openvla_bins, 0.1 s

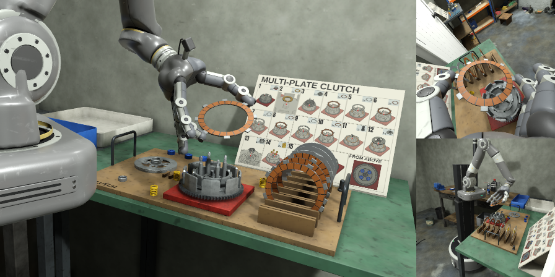R 31 -50 806, 68 68 -26, -70 51 -50, 129, tips 0 -78 176, 30 105 171, 0 74 178, -30 110 169. Camera 360, 7 -96 -25

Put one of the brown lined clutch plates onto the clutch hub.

123 141 135 104 109 126 191 128 128 128 128 128 128 128 128 128 128 128 128
